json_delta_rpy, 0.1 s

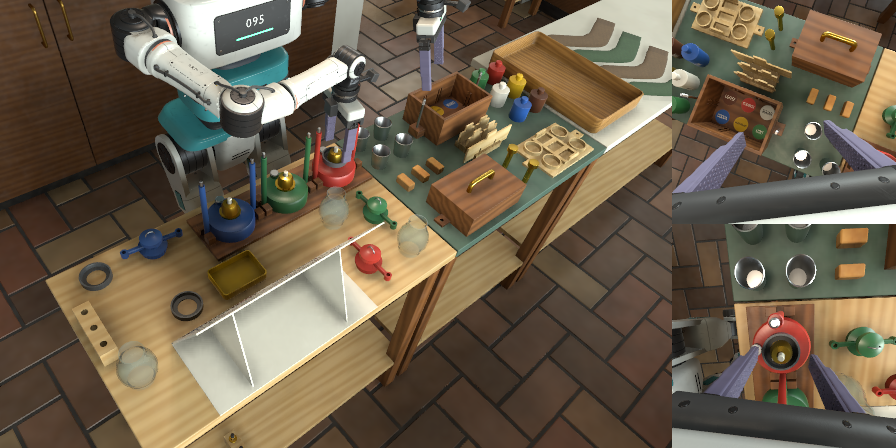R 330 134 99, 0 0 -100, 98 -18 0, 83. L 345 443 229, 22 13 -97, 50 -87 0, 128. Base. Camera 1107 -633 1059, -45 47 -76, 63 77 10

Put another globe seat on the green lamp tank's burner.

{"right": {"position": {"x": 13.6, "y": -1.3, "z": 11.4}, "rotation": {"roll": 0.0, "pitch": -0.1, "yaw": -0.8}}}
